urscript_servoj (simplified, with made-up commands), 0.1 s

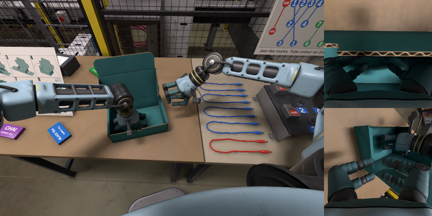R joints 80 66 -93 108 -60 51 119, 454 -142 121, 5 70 -72, 4 72 70, 12, tips 19 -14 109, 19 14 109, -19 14 109, -19 -14 109. L joints 95 13 -121 90 -85 60 161, 442 26 1, 0 0 -100, 5 100 0, 43, tips 19 30 114, 19 -30 114, -19 -30 114, -19 30 114. Torso joints 676. Base. Camera 120 -22 567, 56 -16 -81, -28 -96 0
right: servoj([1.3929, 1.1531, -1.6270, 1.8808, -1.0440, 0.8911, 2.0794])
right: rq_move(228)
right: set_thumb([0.019, -0.014, 0.109])
right: set_index([0.019, 0.014, 0.109])
right: set_middle([-0.019, 0.014, 0.109])
right: set_ring([-0.019, -0.014, 0.109])
left: servoj([1.6513, 0.2234, -2.1178, 1.5664, -1.4787, 1.0431, 2.8164])
left: rq_move(156)
left: set_thumb([0.019, 0.030, 0.114])
left: set_index([0.019, -0.030, 0.114])
left: set_middle([-0.019, -0.030, 0.114])
left: set_ring([-0.019, 0.030, 0.114])
set_torso([0.676])
set_base([0.000, 0.000, 0.0000])

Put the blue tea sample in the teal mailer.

right: servoj([1.3913, 1.1673, -1.6222, 1.8774, -1.0294, 0.9131, 2.0604])
right: rq_move(227)
left: servoj([1.6351, 0.2212, -2.1250, 1.5539, -1.4840, 1.0308, 2.8091])
left: rq_move(143)
left: set_thumb([0.019, 0.033, 0.116])
left: set_index([0.019, -0.034, 0.116])
left: set_middle([-0.019, -0.035, 0.116])
left: set_ring([-0.019, 0.034, 0.116])
set_base([0.000, 0.000, -0.0002])
